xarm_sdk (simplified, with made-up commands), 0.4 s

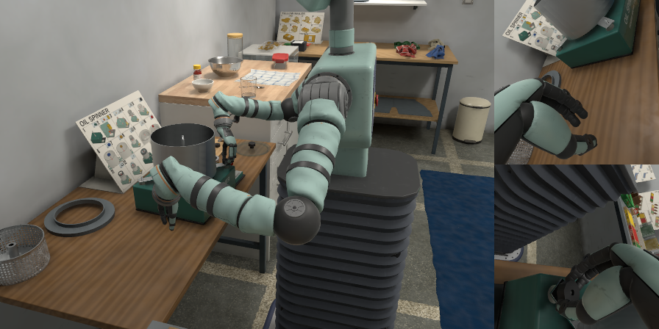R 398 -96 869, 18 14 -97, -70 71 -3, 20, tips 13 22 104, 20 54 105, 6 55 105. L 381 380 912, 0 0 -100, -71 71 0, 20, tips 12 -23 104, 20 -56 105, 5 -55 105. Base. Camera -70 1172 1501, 27 -86 -43, -96 -29 -1
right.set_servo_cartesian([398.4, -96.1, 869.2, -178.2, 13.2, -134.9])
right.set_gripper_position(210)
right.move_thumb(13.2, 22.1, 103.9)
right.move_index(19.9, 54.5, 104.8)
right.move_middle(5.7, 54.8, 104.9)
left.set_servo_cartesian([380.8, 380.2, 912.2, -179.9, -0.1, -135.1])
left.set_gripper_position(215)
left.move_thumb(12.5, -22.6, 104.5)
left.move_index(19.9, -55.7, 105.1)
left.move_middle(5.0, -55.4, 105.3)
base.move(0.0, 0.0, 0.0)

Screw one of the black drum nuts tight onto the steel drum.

right.set_servo_cartesian([398.3, -95.7, 870.1, -177.9, 13.6, -149.5])
right.set_gripper_position(52)
right.move_thumb(14.8, 41.5, 97.6)
right.move_index(18.3, 44.9, 101.8)
right.move_middle(4.6, 44.5, 100.5)
left.set_servo_cartesian([380.4, 380.3, 912.2, -179.9, -0.1, -135.1])
left.set_gripper_position(216)
left.move_thumb(12.5, -22.7, 104.5)
left.move_index(19.8, -55.8, 105.1)
left.move_middle(5.0, -55.5, 105.3)
base.move(0.0, 0.1, 0.0)
